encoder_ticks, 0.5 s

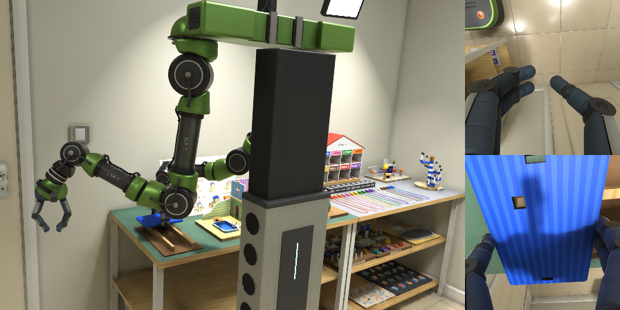R joints -34 29 52 -29 -50 -133, 604 86 59, 0 0 -100, -100 1 0, 119, tips 0 -67 147, 12 68 147, -12 68 147. L joints 53 -1 119 -17 -81 -156, 306 571 208, 0 0 -100, 17 99 0, 18, tips 0 18 146, 12 -17 147, -12 -17 147. Torso joints 744. Base. Camera -938 772 680, 81 -56 -19, -56 -83 5
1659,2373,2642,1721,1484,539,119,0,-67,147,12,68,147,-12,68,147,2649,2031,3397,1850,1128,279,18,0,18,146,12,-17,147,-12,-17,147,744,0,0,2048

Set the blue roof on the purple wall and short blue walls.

1717,2220,3029,1810,1291,361,104,0,-40,151,12,44,151,-12,44,151,2649,2031,3396,1850,1129,279,18,0,18,146,12,-17,147,-12,-17,147,744,0,0,2048
